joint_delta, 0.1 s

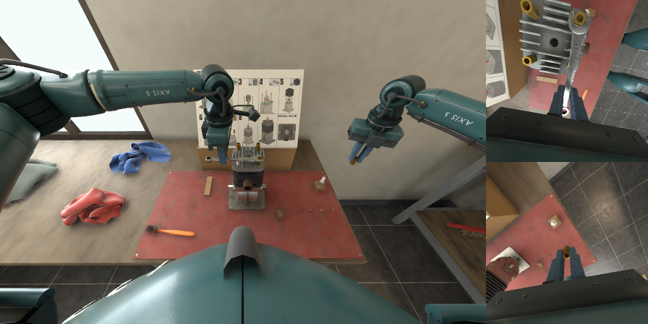R joints 85 62 -83 93 -92 93 -129, 477 -362 233, 0 0 -100, -35 -94 0, 12. L joints 99 23 -96 94 -82 88 -22, 451 59 258, -1 2 -100, -100 4 1, 13. Torso joints 449. Base. Head 0 46. Camera 105 0 592, 70 0 -71, 0 -100 0

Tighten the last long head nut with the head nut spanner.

R500500500500500500500488 L500504502509494497515487 B501500500
